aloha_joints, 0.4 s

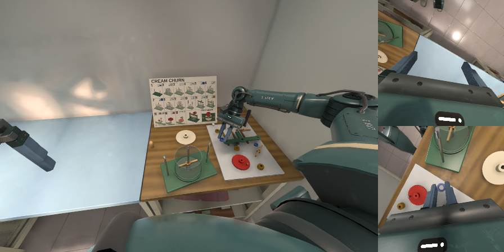R joints 80 69 -94 87 -65 82 -103, 419 -354 974, -20 42 -89, 90 43 0, 20. L joints 113 57 -83 122 -65 105 -110, 338 214 1201, 0 0 -100, 0 100 0, 110. Torso joints 475. Base. Camera 106 -35 1411, 69 -31 -66, -42 -91 0
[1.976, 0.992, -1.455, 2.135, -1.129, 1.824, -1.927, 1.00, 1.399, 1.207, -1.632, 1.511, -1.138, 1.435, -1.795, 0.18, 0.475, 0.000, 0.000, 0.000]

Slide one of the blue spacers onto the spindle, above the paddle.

[1.976, 0.992, -1.455, 2.134, -1.129, 1.824, -1.927, 1.00, 1.494, 1.124, -1.563, 1.655, -1.121, 1.541, -1.622, 0.00, 0.475, 0.000, 0.000, 0.000]
